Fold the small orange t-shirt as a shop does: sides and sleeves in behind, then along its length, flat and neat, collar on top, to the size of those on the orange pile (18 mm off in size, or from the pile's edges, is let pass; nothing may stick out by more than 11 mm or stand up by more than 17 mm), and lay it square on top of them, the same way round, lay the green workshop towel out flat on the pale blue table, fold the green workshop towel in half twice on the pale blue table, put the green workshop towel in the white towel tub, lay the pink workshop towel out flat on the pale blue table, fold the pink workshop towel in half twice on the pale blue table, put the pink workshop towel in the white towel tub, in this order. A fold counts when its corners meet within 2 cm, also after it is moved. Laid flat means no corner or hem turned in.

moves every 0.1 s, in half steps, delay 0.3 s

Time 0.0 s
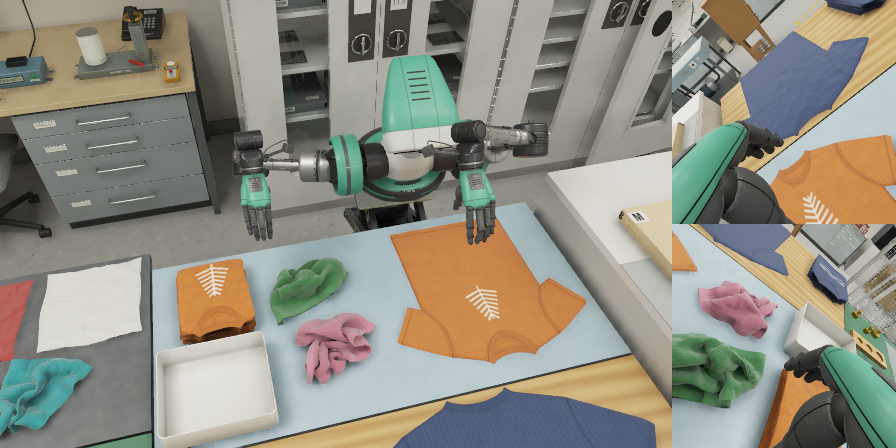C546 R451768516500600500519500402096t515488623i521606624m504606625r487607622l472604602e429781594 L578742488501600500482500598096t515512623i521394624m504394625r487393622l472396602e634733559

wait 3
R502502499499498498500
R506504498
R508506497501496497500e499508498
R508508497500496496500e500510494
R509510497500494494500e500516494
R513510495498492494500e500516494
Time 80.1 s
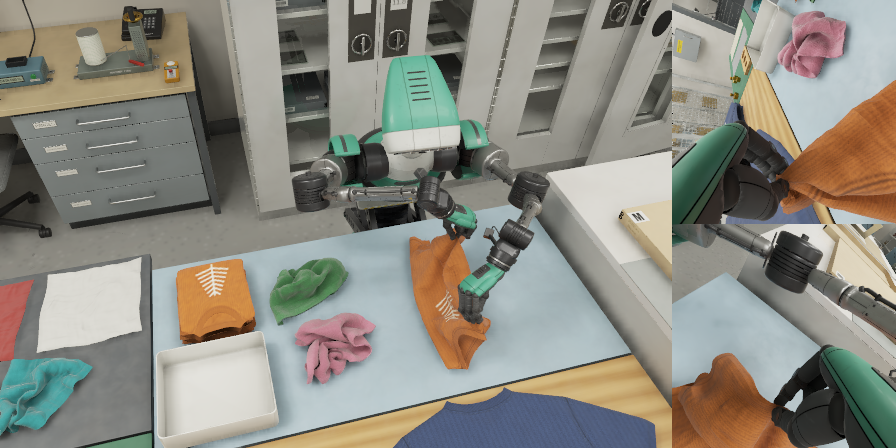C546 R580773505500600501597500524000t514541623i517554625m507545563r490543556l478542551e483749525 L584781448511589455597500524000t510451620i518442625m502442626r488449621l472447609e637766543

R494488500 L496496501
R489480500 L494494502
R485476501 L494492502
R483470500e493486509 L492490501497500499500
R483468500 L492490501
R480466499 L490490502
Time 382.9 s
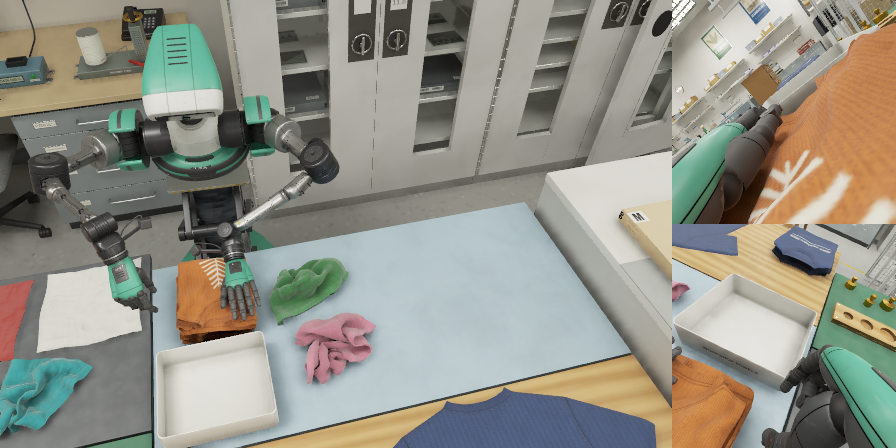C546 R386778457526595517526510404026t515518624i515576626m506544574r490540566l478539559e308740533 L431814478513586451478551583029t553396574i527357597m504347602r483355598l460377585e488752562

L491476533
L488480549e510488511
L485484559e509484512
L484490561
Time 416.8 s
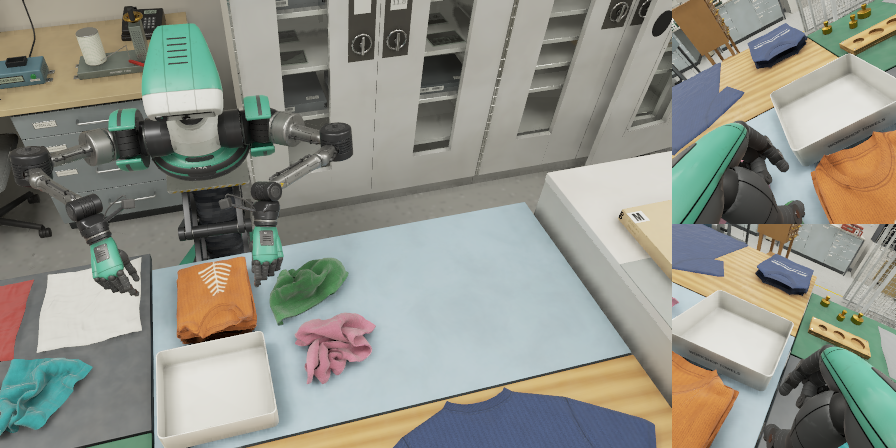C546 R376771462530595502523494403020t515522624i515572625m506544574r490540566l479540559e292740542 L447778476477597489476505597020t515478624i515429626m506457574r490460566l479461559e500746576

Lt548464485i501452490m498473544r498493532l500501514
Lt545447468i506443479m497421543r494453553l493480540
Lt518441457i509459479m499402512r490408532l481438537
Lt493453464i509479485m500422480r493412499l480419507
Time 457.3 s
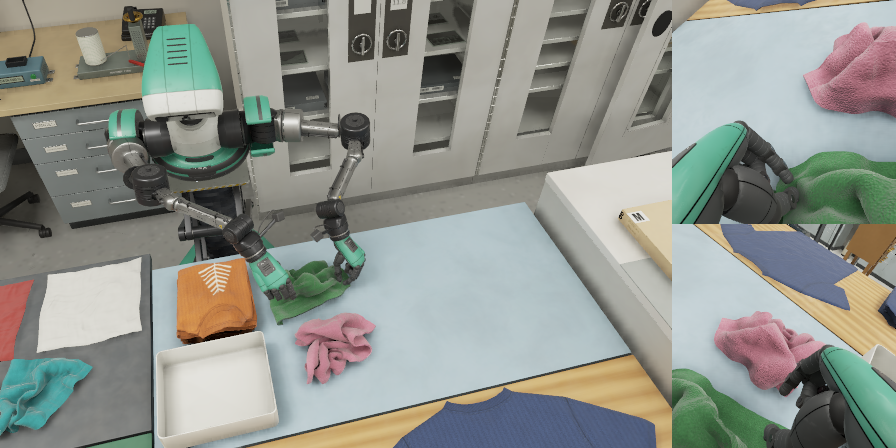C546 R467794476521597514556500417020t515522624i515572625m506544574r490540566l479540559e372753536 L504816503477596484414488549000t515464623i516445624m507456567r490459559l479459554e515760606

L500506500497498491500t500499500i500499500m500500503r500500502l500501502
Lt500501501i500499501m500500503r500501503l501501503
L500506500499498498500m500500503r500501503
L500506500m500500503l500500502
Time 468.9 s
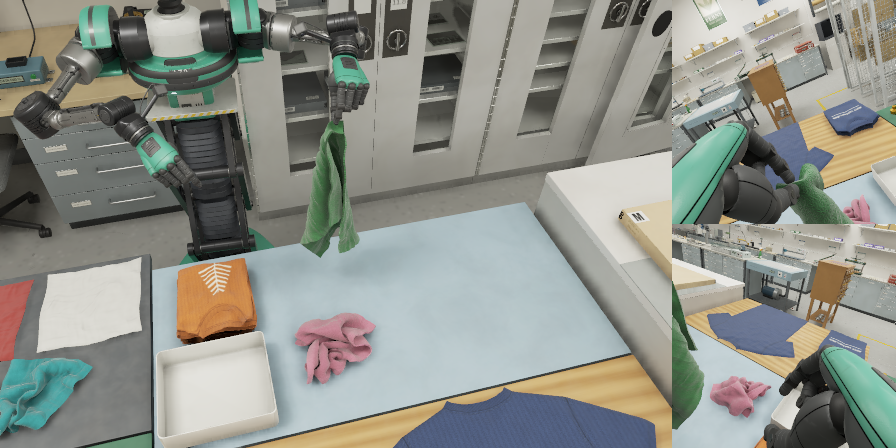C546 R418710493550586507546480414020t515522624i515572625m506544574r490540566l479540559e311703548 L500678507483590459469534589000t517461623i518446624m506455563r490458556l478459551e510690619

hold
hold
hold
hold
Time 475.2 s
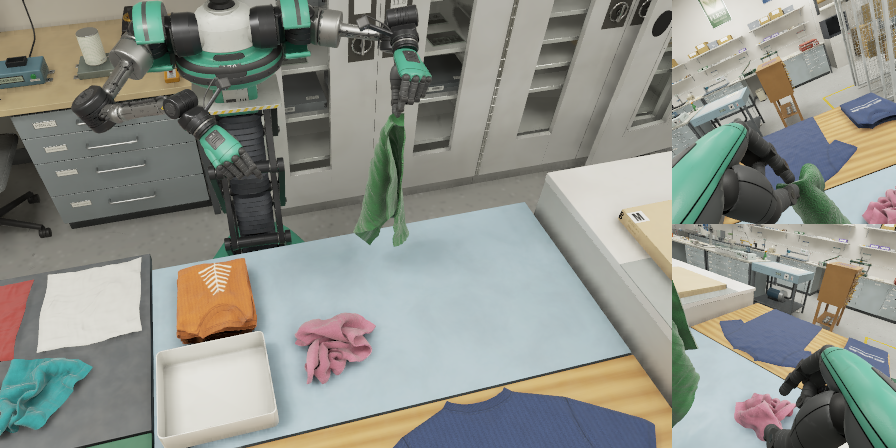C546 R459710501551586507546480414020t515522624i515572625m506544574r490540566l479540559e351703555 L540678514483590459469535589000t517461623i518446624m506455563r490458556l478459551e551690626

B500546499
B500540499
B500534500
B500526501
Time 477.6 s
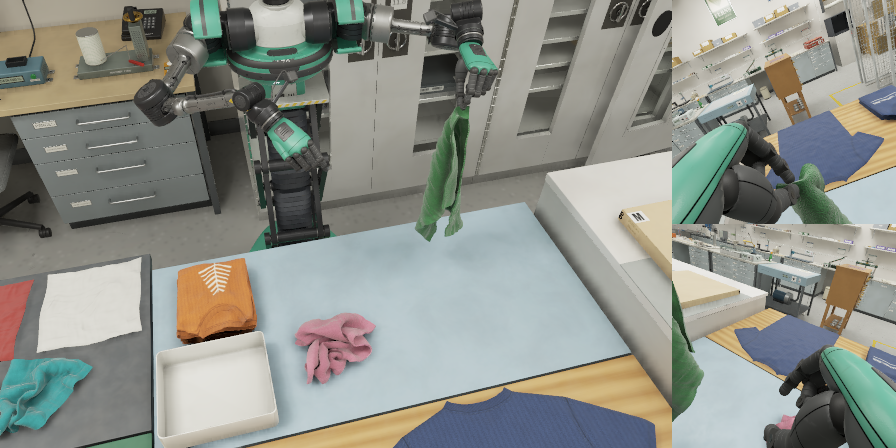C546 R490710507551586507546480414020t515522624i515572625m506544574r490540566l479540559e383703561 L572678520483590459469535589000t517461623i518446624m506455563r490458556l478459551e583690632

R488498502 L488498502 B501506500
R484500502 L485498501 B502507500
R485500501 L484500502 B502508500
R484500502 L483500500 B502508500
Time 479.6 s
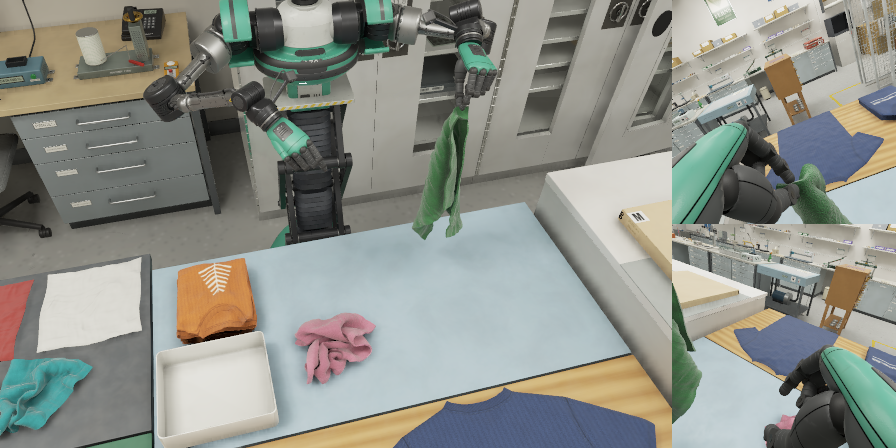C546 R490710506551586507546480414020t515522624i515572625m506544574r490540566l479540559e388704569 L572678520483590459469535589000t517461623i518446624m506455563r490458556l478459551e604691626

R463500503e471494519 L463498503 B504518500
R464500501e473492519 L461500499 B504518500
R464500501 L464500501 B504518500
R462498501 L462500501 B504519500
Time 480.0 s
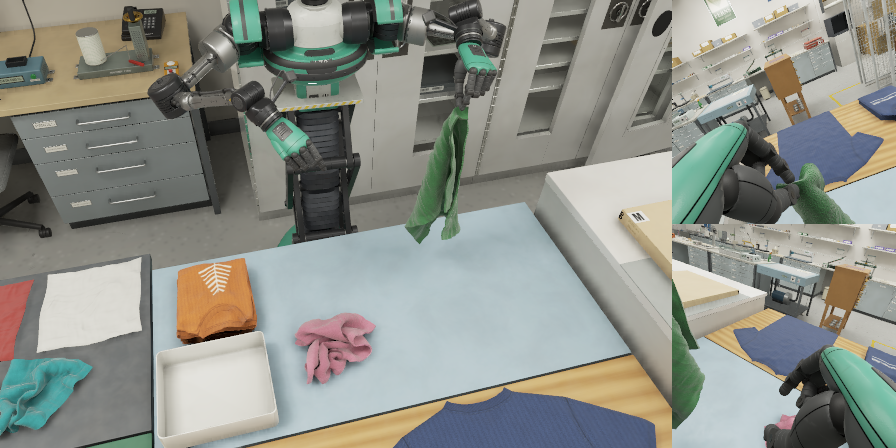C546 R490710507551586507546480413020t515522624i515572625m506544574r490540566l479540559e390704572 L571678520483590459469535589000t517461623i518446624m506455563r490458556l478459551e610691622

R462500501 L462498501 B504519500
R463498503 L463498503 B504519499
R461500504 L460498502e491494480 B504518499
R460500502 L460500502e491494482 B504518500
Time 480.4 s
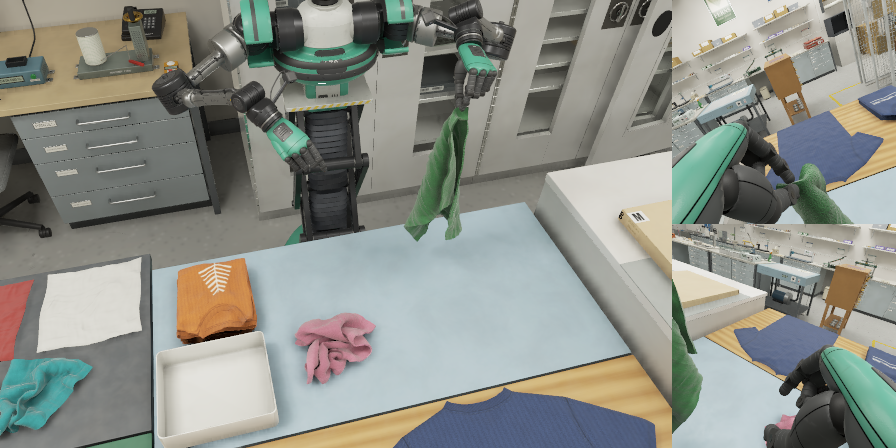C546 R490710506551586507546480413020t515522624i515572625m506544574r490540566l479540559e393703575 L572678520483590459469535589000t517461623i518446624m506455563r490458556l478459551e616691619

R460500502 L460498502e491496482 B504518500
R462500501 L460498502e488494479 B504519500
R464500501 L464498501 B504519500
R465498502 L465500502 B504518500
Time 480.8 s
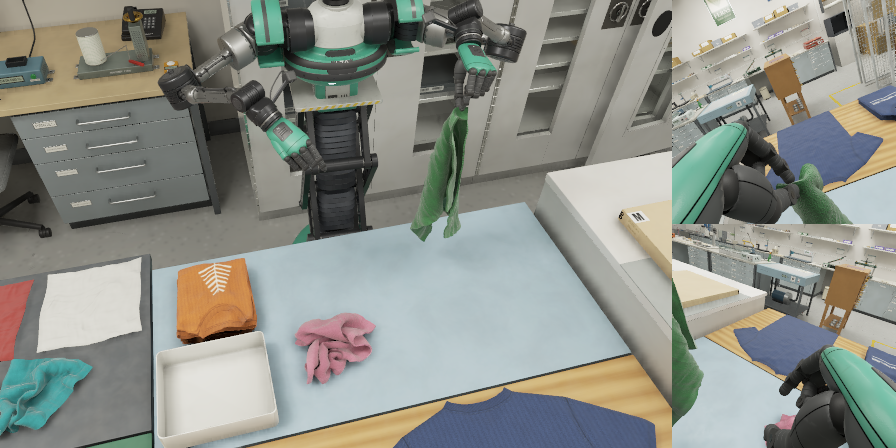C546 R489710507551586507546480413020t515522624i515572625m506544574r490540566l479540559e395702579 L571678520483590459470535589000t517461623i518446624m506455563r490458556l478459551e621690614

R465500502 L465502502 B504518500
R462498501 L462500501 B504518499
R460498502 L462498501 B504518500
R464500501 L464498501 B504517500
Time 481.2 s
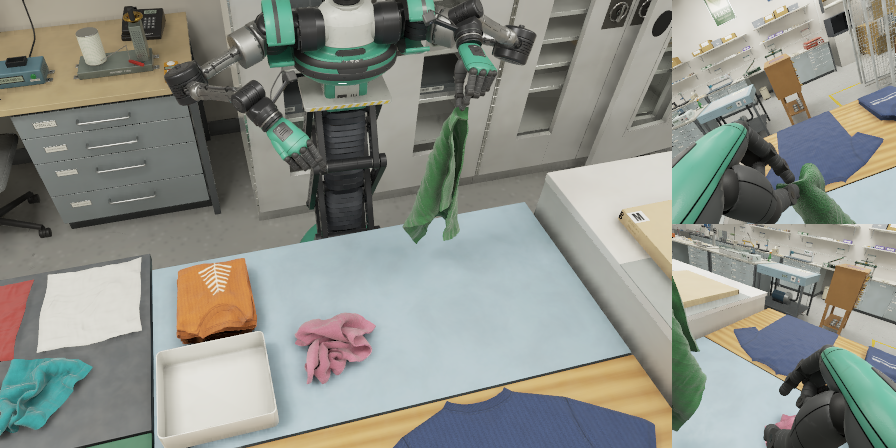C546 R490710507551586507546480413020t515522624i515572625m506544574r490540566l479540559e399701583 L571678520483590459470535589000t517461623i518446624m506455563r490458556l478459551e626689610

R467500502 L465498502 B504516500
R467500502 L467498502 B504516500
R467498502 L467500502 B504516500
R468500501 L468500501 B503516500
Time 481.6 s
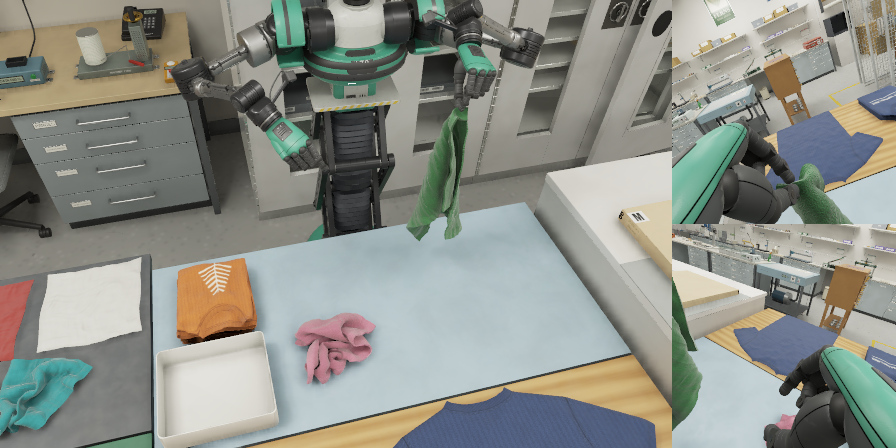C546 R490710507551586507546480413020t515522624i515572625m506544574r490540566l479540559e403700587 L571678519483590459470535589000t517461623i518446624m506455563r490458556l478459551e631689605

R471498502 L470500500 B503515499
R471500502 L471498502 B503514500
R471498502 L469496503 B503514500
R472500500 L471498502 B503513500
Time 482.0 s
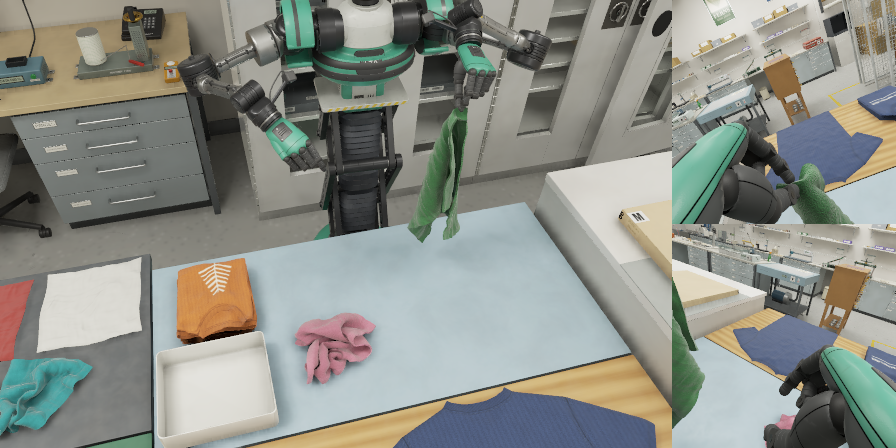C546 R490710507551586507546480413020t515522624i515572625m506544574r490540566l479540559e407699590 L571678519483590459470535589000t517461623i518446624m506455563r490458556l478459551e634689601

R473500501 L473500501 B503513499
R475500503 L477500500e490490489 B503512500
R477500500 L477500500 B502512500
R479498501 L479498501 B502511500
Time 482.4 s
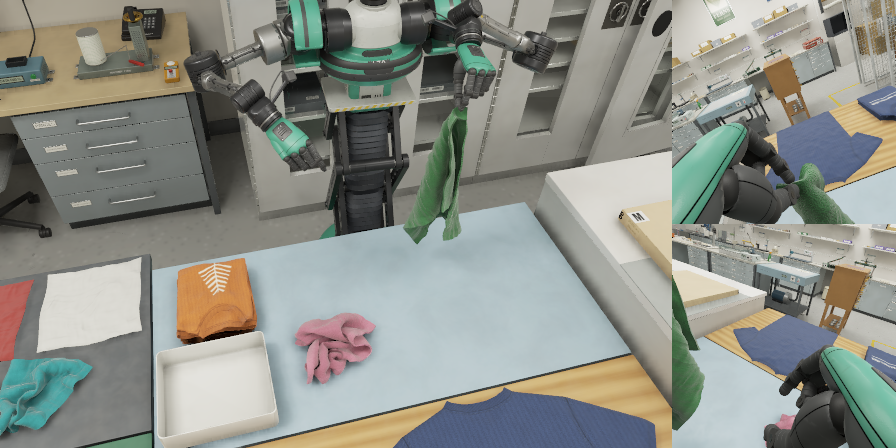C546 R489710507551586507546480413020t515522624i515572625m506544574r490540566l479540559e411698593 L571678519483590459470535589000t517461623i518446624m506455563r490458556l478459551e636688597

R479498501 L480498503 B502510500
R482500502 L482498502 B502509500
R481500501 L483500500 B502508500
R483498500 L483500500 B502507500
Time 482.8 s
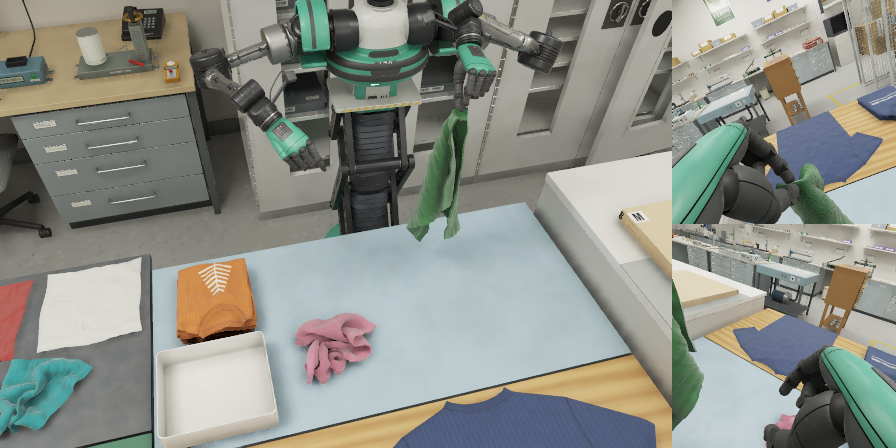C546 R490710507551586507546480413020t515522624i515572625m506544574r490540566l479540559e414697595 L571678520483590459470535589000t517461623i518446624m506455563r490458556l478459551e639686595

R485498501 L485498501 B502507500
R487500500 L487498500 B501506500
R490500502 L490498502 B501505500
R492500503 L492500503 B501504500
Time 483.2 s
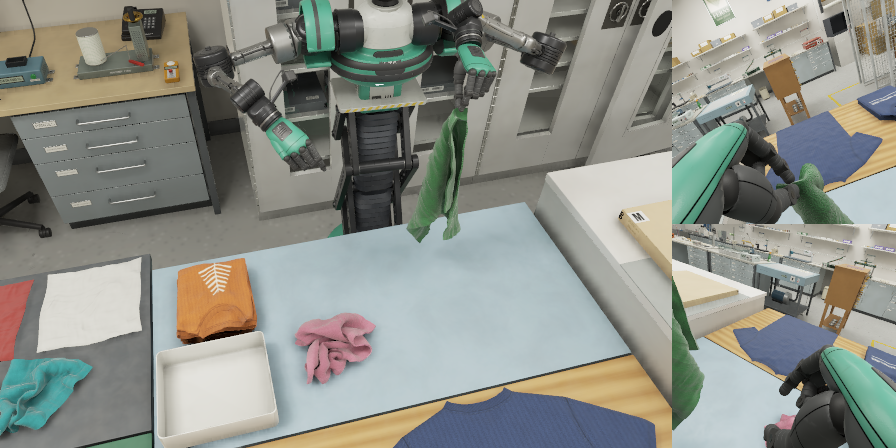C546 R489710506551586507546480413020t515522624i515572625m506544574r490540566l479540559e416696596 L571678519482590459470535589000t517461623i518446624m506455563r490458556l478459551e640686593

R492500503 L490498502 B501504500
R494500500
hold
R498500501 L498500501 B500501500
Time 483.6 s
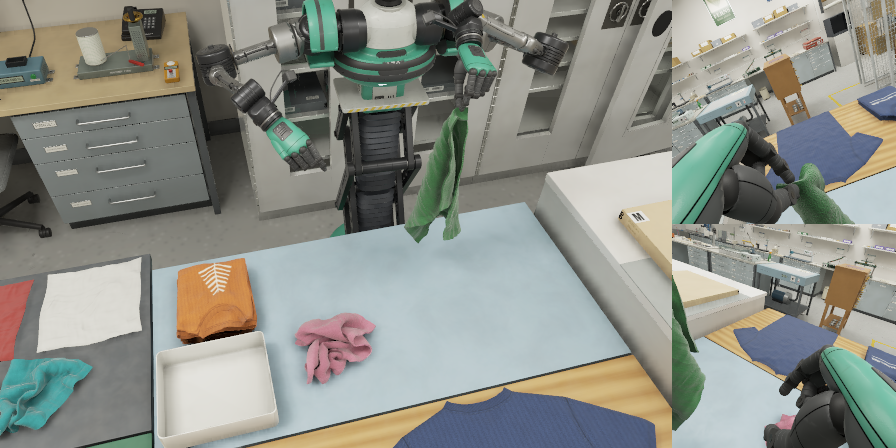C546 R489710507551586507546480413020t515522624i515572625m506544574r490540566l479540559e418696597 L571678519482590459470535589000t517461623i518446624m506455563r490458556l478459551e641686592

hold
hold
hold
hold
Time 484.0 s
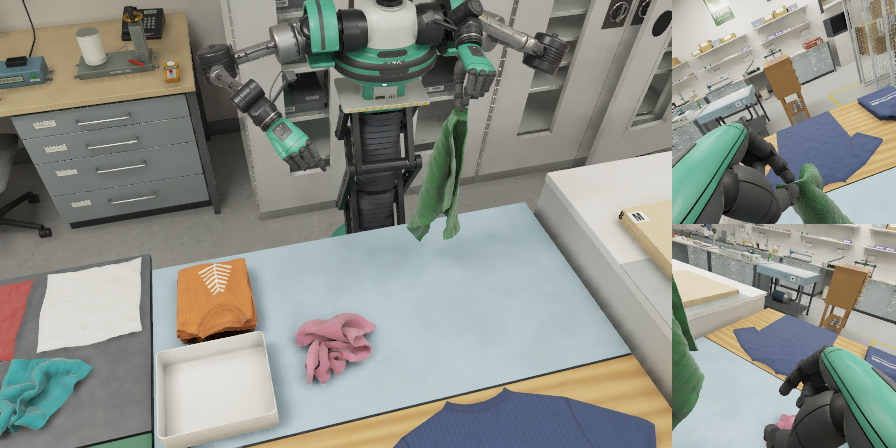C546 R489710507551586507546480413020t515522624i515572625m506544574r490540566l479540559e418695597 L571678519483590459470535589000t517461623i518446624m506455563r490458556l478459551e641686592

hold
hold
hold
hold
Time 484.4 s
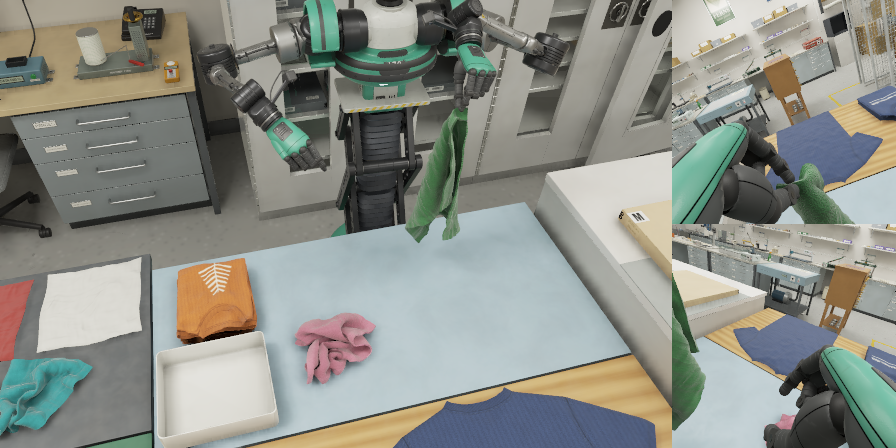C546 R490710507551586507546480413020t515522624i515572625m506544574r490540566l479540559e418695597 L571678519482590459470535589000t517461623i518446624m506455563r490458556l478459551e641686592

hold
hold
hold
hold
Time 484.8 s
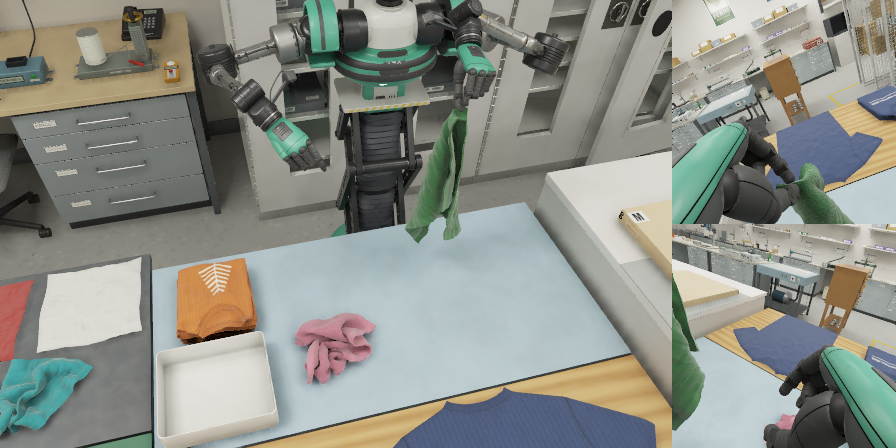C546 R490710507551586507546480413020t515522624i515572625m506544574r490540566l479540559e418695597 L571678519482590459470535589000t517461623i518446624m506455563r490458556l478459551e641686592

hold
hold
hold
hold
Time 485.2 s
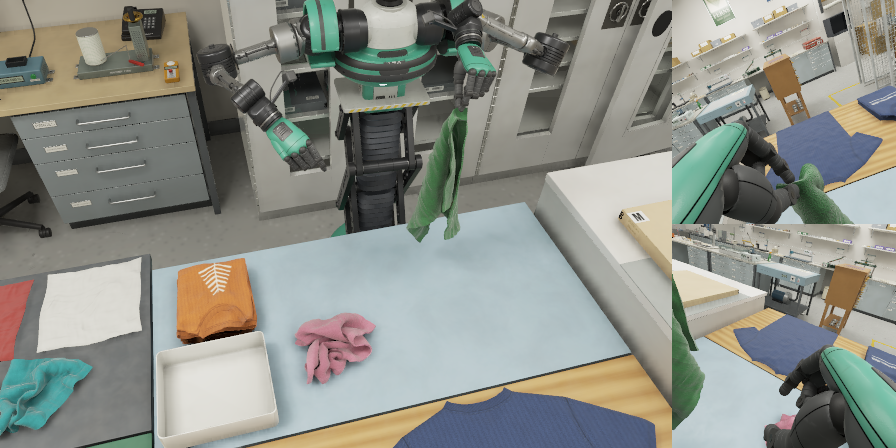C546 R489710507551586507546480413020t515522624i515572625m506544574r490540566l479540559e418695597 L571678519483590459470535589000t517461623i518446624m506455563r490458556l478459551e641686592

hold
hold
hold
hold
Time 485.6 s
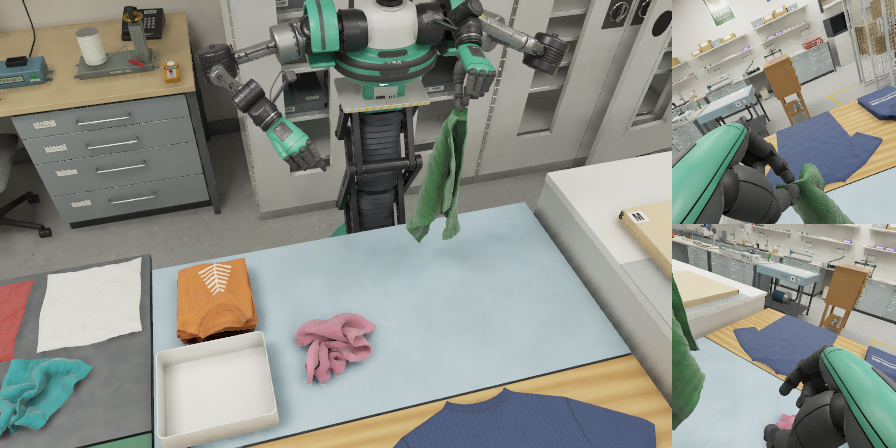C546 R490710507551586507546480413020t515522624i515572625m506544574r490540566l479540559e418695597 L571678519482590459470535589000t517461623i518446624m506455563r490458556l478459551e641686592

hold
R506504498501500497500 L500498500500502500500
R515510494504498494500
R524518491509498490500 L500500500500504500500
R532522488510498488500 L502500499500508500500
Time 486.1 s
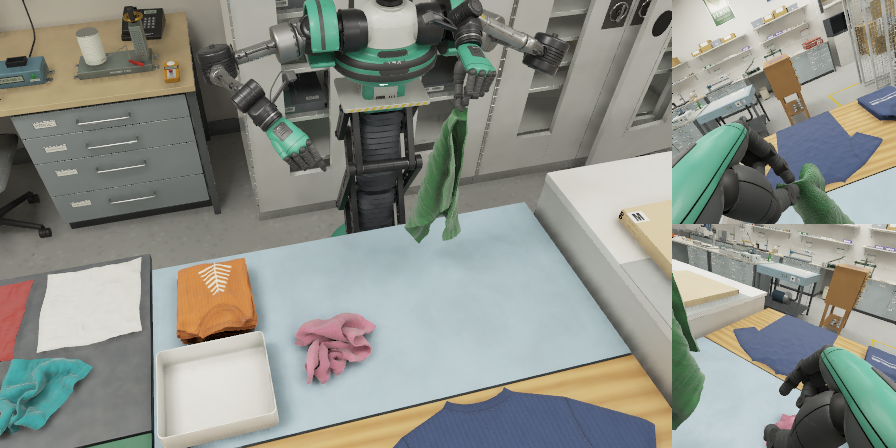C546 R490710507551586507546480413020t515522624i515572625m506544574r490540566l479540559e418696597 L571678519482590459470535589000t517461623i518446624m506455563r490458556l478459551e641686592

R538526486513498484500 L502500499500510500500
R543528484513496484500 L503498501500510500500
R543528484515496484500 L501498502500508500500
R546528485513496483500 L500498500500508500500
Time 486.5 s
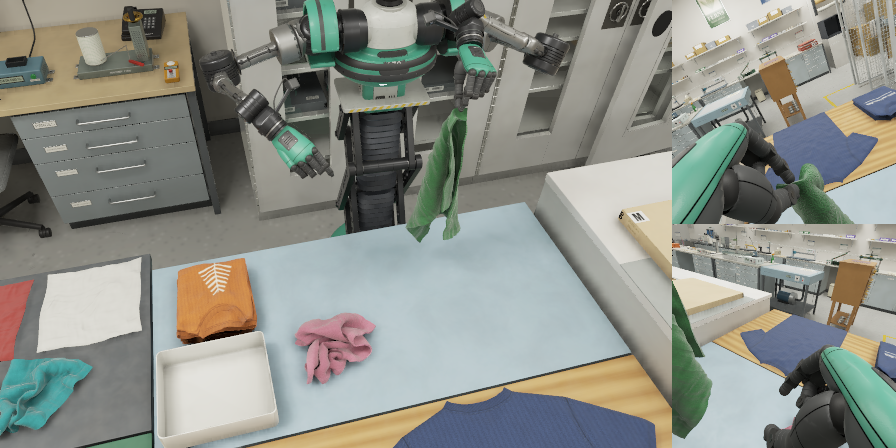C546 R496715505558581514545483413020t515522624i515572625m506544574r490540566l479540559e421700592 L571678519481590460474535590000t517461623i518446624m506455563r490458556l478459551e642686592

R544528486515498482500 L500500500500510500500
R546528487515498482500i500499500 L500500500501510502500
R546526487515498482500 L500500500501510502500
R547524489513496483500 L502498499500510500500
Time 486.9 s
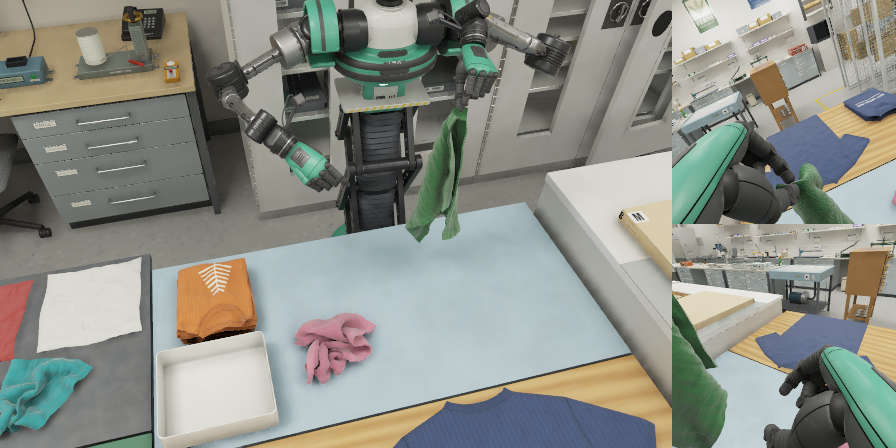C546 R505720502566571523546486412020t515522624i515572625m506544574r490540566l479540559e426706586 L571678519478590461480535592000t517461623i518446624m506455563r490458556l478459551e643687593

R545524488513496484500 L503498501500510500500
R547524489513498484500 L501498502500510500500
R548522491513500484500 L500500500500510500500
R548522491512500487500 L500500500500510500500
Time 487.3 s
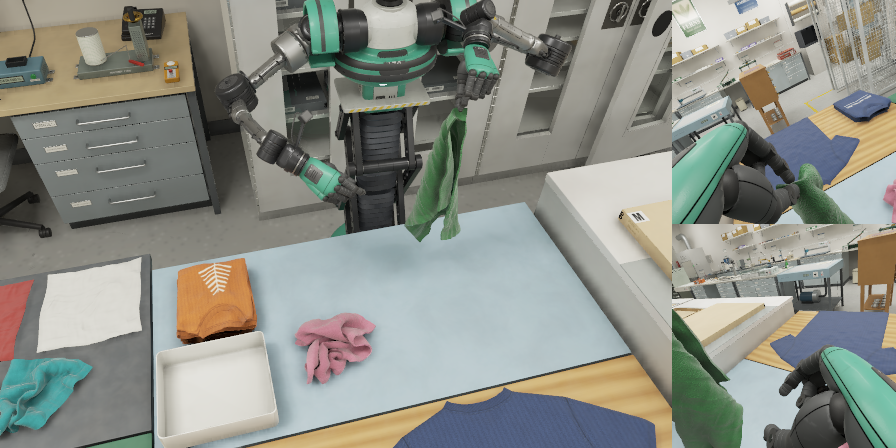C546 R515725500573560532547489412020t515522624i515571625m506543574r490540566l479540559e433712581 L571678519476590463486534593000t517461623i518446624m506455563r490458556l478459551e644688595

R548520491512498487500 L502498499500510500500
R550520492512498487500e535518481 L502498499500510500500
R551520494514498486500e534516481 L500498500500510500500
R551520494512500487500 L500498500500510500500
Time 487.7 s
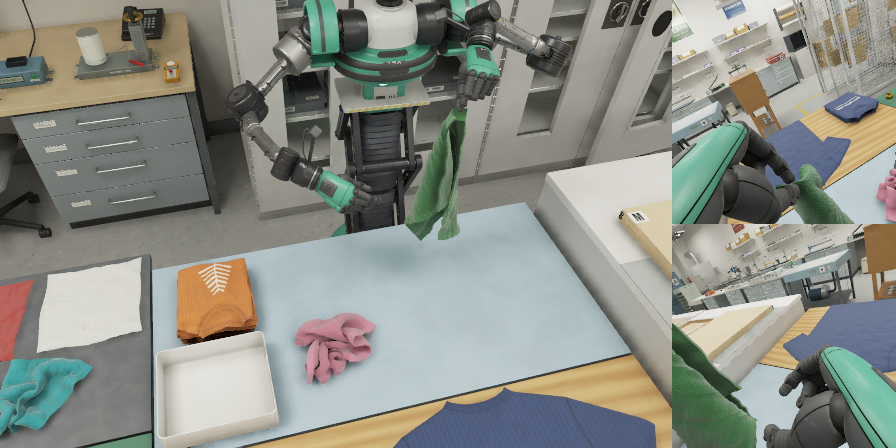C546 R525729498578550538547493412020t515522624i515571625m506543574r490540566l479540559e440718577 L571678519473590465493534594000t517461623i518446624m506455563r490458556l478459551e645689596

R551520494512500487500 L501500502500510500500
R551518494512500487500 L501500502500510500500
R547516495512500487500 L501500502500510500500
R544516497511500490500 L502498499501508502500
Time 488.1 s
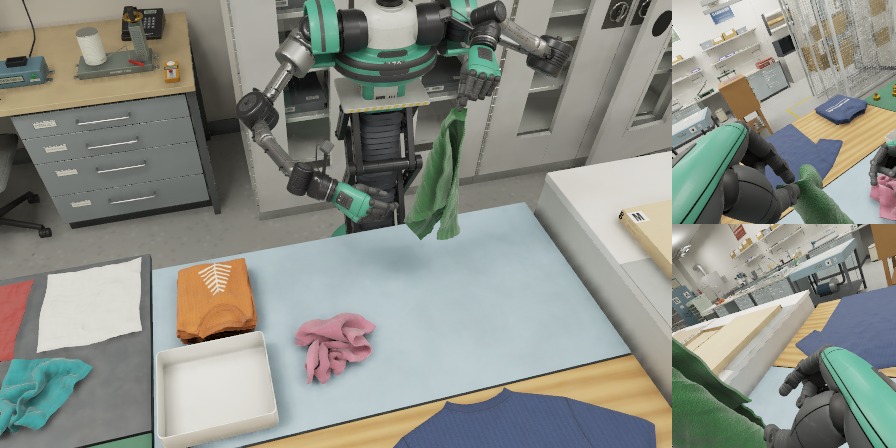C546 R535733497582539542547496412020t515522624i515571625m506543574r490540566l479540559e447721573 L571678519471590467499534594000t517461623i518446624m506455563r490458556l478459551e646690596

R535512498507500491500 L502498499499506503500
R525508497506500493500 L500498500500506500500
R512502498503500497500
R504500500
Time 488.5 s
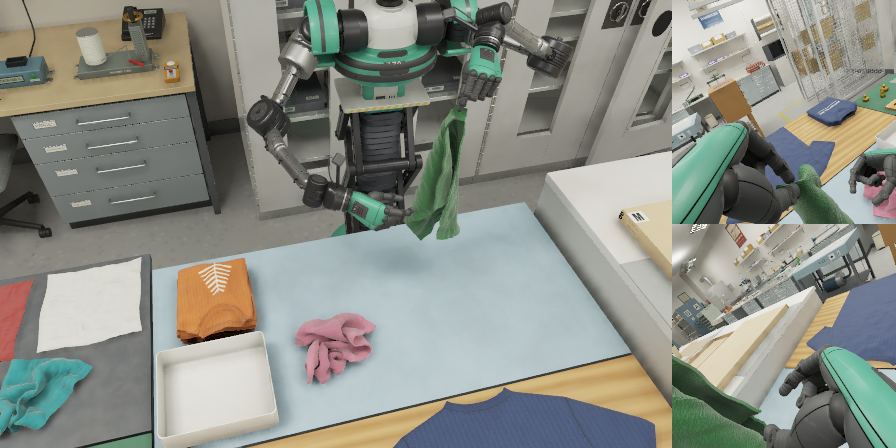C546 R544735496584529545548499412020t515522624i515571625m506543574r490540566l479540559e455725571 L571678519469590469504534594000t517461623i518446624m506455563r490458556l478459551e647691597

hold
hold
hold
hold
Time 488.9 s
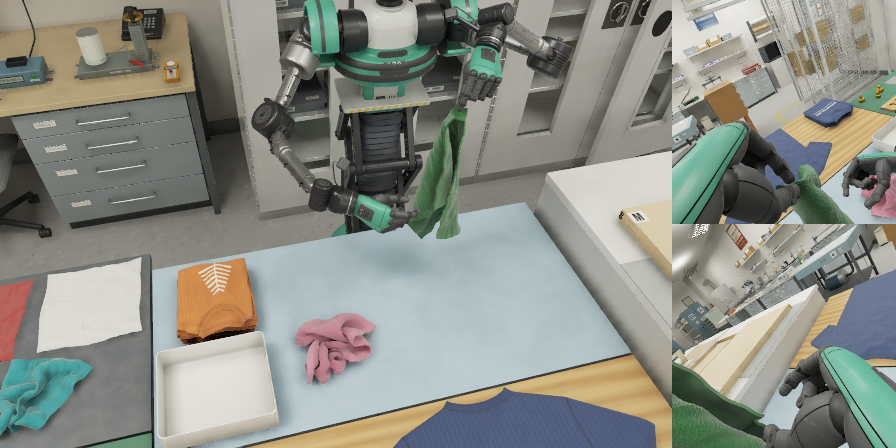C546 R546736496585527546548500412020t515522624i515571625m506543574r490540566l479540559e456726571 L571678519469590470506534594000t517461623i518446624m506455563r490458556l478459551e647691597

R500498500
hold
hold
hold
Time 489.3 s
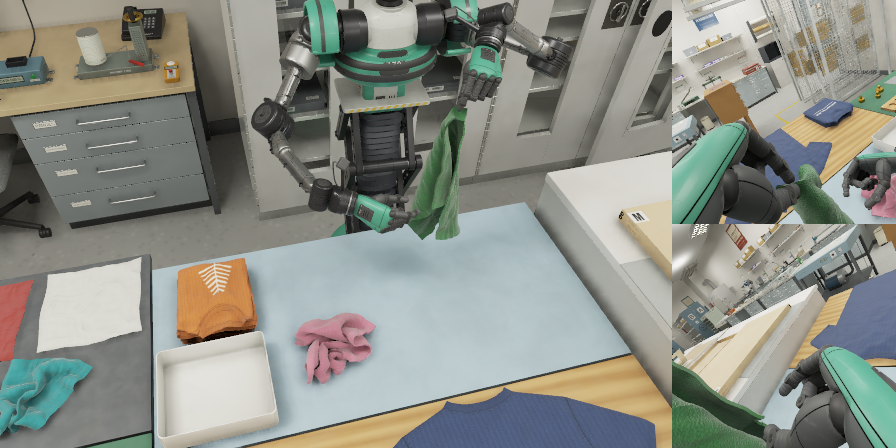C546 R546736496585527546548500412020t515522624i515571625m506543574r490540566l479540559e456726571 L571678519469590470506534594000t517461623i518446624m506455563r490458556l478459551e647691597

hold
hold
hold
hold
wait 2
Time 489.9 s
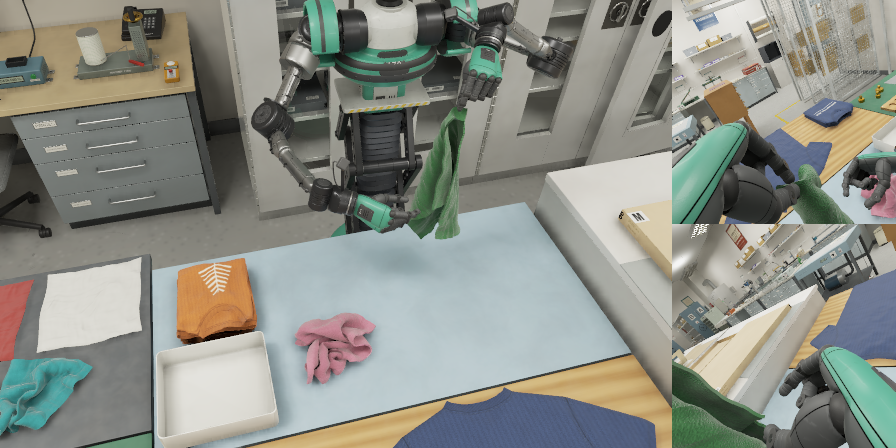C546 R546736496585527546548500412020t515522624i515571625m506543574r490540566l479540559e456726571 L571678519469590470506534594000t517461623i518446624m506455563r490458556l478459551e647691597

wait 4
R503500501t501501500i500498500
R510502503500498500500t501506499i501493499m500500499r500500499l500500499
R516506503t500501500i500498500m500500501r500499500l500499500
R520506503500496500500t500507499i500494499m500500499r500500498l500500499
R523508504t500499501i499502501m500500501r500500501l501500501
R526506507500496500500t500502500i500497499m499500500r500501500l501500500
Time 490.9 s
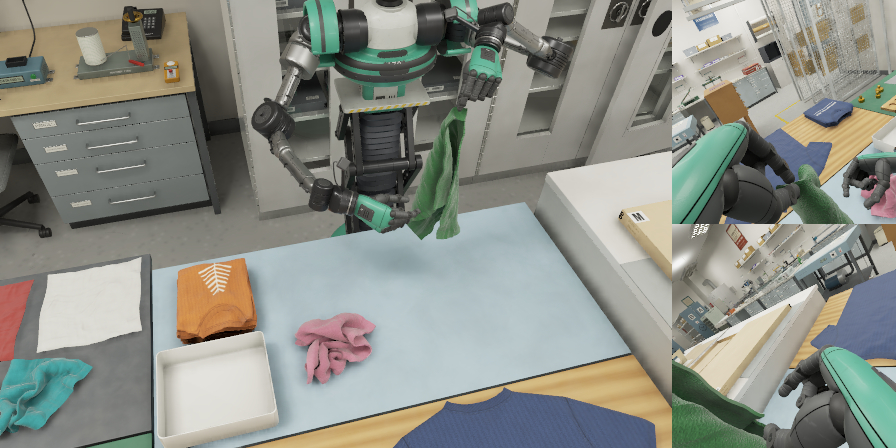C546 R547736496584527546548500412015t515525624i516567625m506543573r490540566l478540559e457726570 L571678519469590470506534594000t517461623i518446624m506455563r490458556l478459551e647691597

R524508508500496500500t500498501i500502500m500500501r500500501l500500501
R526506507500496500500i499500500
R524506508t500500501i499502501
R524504508500498500500t500501500
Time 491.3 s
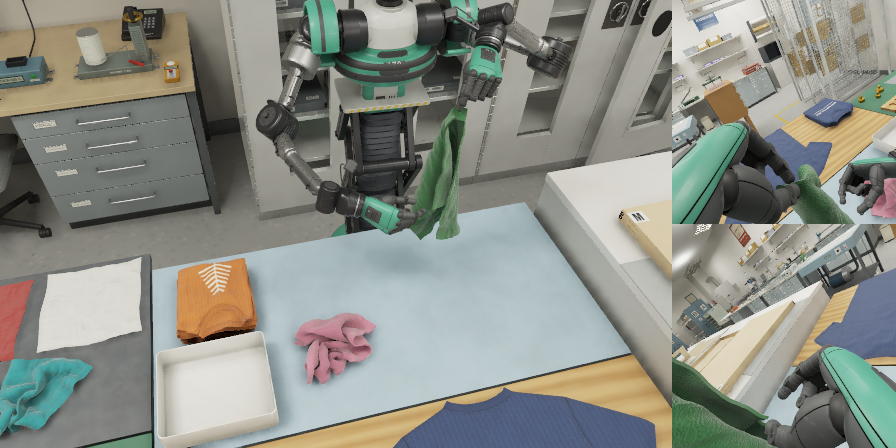C546 R551738497583527548550500414013t515527624i516565625m506543574r490540566l479539559e461727569 L571678519469590470506534594000t517461623i518446624m506455563r490458556l478459551e647691597

R524504513
R524504514i500499500
R523504517e499502503
R523502515
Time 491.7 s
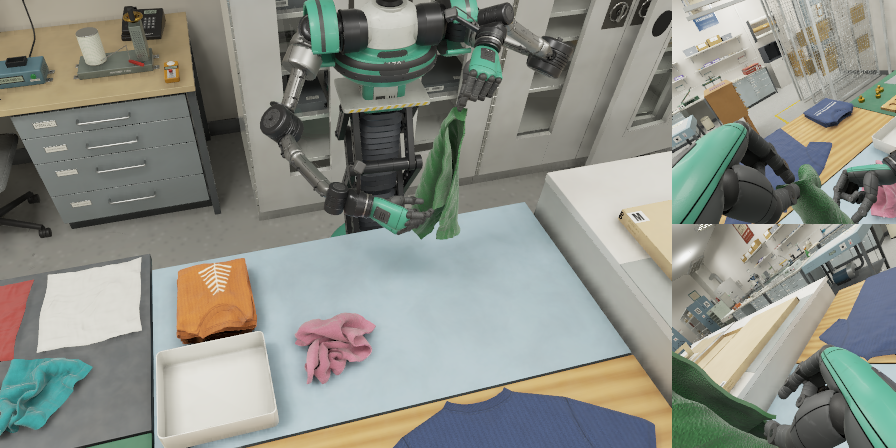C546 R556739499582527550552500415014t515527625i515568626m507543574r490540566l478539560e463728569 L571678519469590470506534594000t517461623i518446624m506455563r490458556l478459551e647691597

R522500513
R519502512
R516502509
R511502507
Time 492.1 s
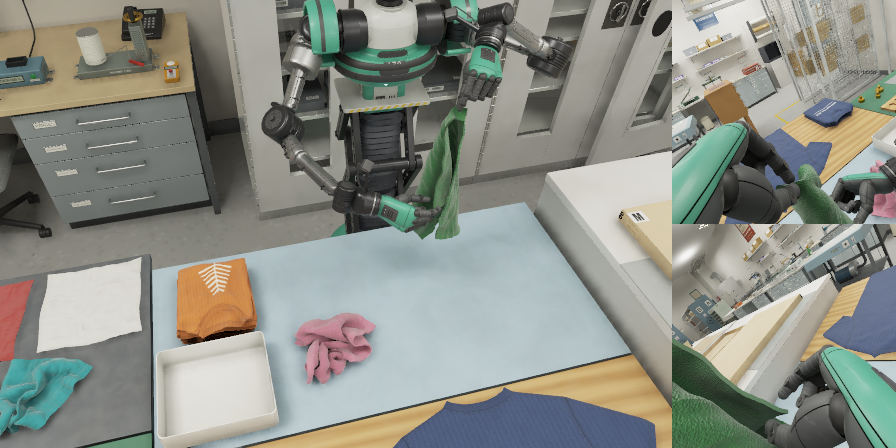C546 R561739502582527550552500415013t515527624i515567626m507543574r490540566l478539560e463728569 L571678519469590470506534594000t517461623i518446624m506455563r490458556l478459551e647691597

R506500504
hold
hold
hold
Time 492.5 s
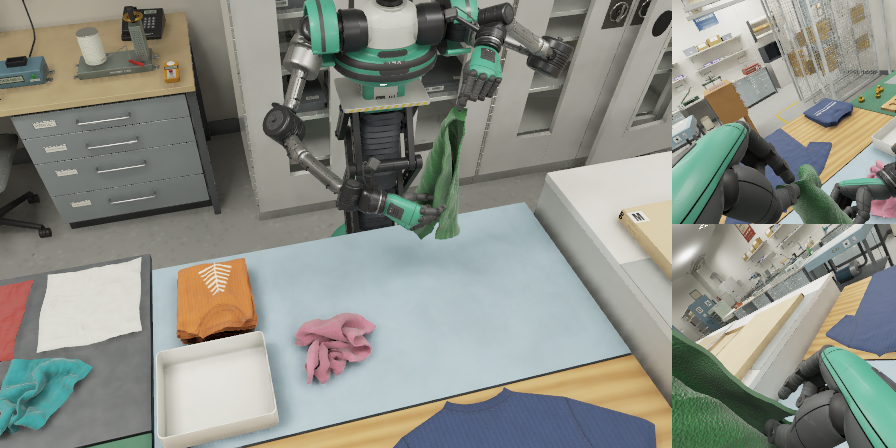C546 R564740504582527550552500415013t515527624i515567626m507543574r490540566l478539560e464729570 L571678519469590470506534594000t517461623i518446624m506455563r490458556l478459551e647691597

Rt500502500i500496500
Rt500503499i501496499
Rt500510498i501490497m500500498r500500498l501500498
Rt500501500i500499500m499500500r500500499l501500500
Rt500505499i500494499m500500499l500500499
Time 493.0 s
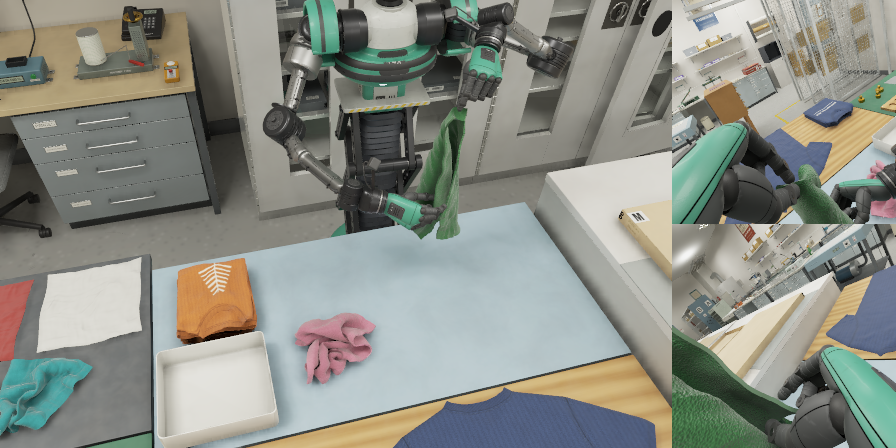C546 R564740504582527550552500415010t515529624i515564625m507543574r490540566l478539560e464729570 L571678519469590470506534594000t517461623i518446624m506455563r490458556l478459551e647691597

Rt501511496i502488496m500500497r500500497l500500498
Rt500501501i500500501m500500501r500500501l500500501
Rt499498502i499504502
Rt500501500i500499500m500500502r500500501l500500501
